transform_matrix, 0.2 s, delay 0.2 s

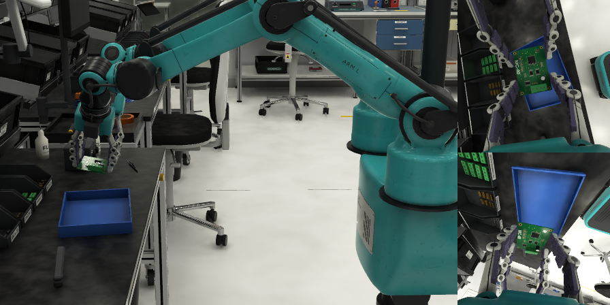R 747 -156 152, 16 42 -89, -98 0 -17, 69. L 747 -93 155, 15 -42 -89, -99 0 -17, 69. Camera 450 1468 643, -2 -96 -29, -100 2 0
right matrix: 0.070 -0.985 0.159 0.747 -0.908 0.003 0.418 -0.156 -0.412 -0.174 -0.894 0.152; gripper: 0.069
left matrix: -0.076 -0.985 0.154 0.747 -0.905 0.003 -0.425 -0.093 0.418 -0.172 -0.892 0.155; gripper: 0.069

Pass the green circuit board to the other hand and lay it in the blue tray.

right matrix: 0.073 -0.984 0.165 0.747 -0.908 0.003 0.420 -0.156 -0.414 -0.180 -0.893 0.154; gripper: 0.081
left matrix: -0.076 -0.985 0.155 0.747 -0.905 0.003 -0.425 -0.093 0.418 -0.173 -0.892 0.155; gripper: 0.055
